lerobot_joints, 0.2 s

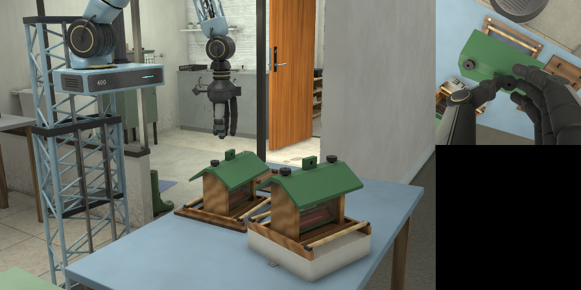R joints -24 34 0 130 1 16 -97, 504 192 272, 0 0 -100, -49 87 0, 23, tips 0 -23 176, 30 15 177, 0 23 179, -30 15 177. Torso joints 737. Base. Camera 1483 -933 609, -65 72 -25, 75 66 -3
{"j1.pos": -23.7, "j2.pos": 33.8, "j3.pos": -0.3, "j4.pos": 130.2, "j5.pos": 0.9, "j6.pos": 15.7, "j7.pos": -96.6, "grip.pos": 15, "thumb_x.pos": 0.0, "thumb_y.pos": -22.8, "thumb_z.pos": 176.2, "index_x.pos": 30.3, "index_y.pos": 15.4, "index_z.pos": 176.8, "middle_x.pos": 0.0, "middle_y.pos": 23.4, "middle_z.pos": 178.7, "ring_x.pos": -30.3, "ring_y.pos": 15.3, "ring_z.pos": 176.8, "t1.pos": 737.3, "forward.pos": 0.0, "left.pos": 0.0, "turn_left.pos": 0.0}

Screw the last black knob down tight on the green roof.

{"j1.pos": -20.9, "j2.pos": 34.4, "j3.pos": 5.0, "j4.pos": 128.3, "j5.pos": -8.5, "j6.pos": 17.3, "j7.pos": -114.7, "grip.pos": 5, "thumb_x.pos": 0.0, "thumb_y.pos": -16.5, "thumb_z.pos": 174.1, "index_x.pos": 30.3, "index_y.pos": 14.9, "index_z.pos": 176.7, "middle_x.pos": 0.0, "middle_y.pos": 11.8, "middle_z.pos": 174.9, "ring_x.pos": -30.3, "ring_y.pos": 14.8, "ring_z.pos": 176.6, "t1.pos": 737.3, "forward.pos": 0.1, "left.pos": 0.0, "turn_left.pos": 0.0}
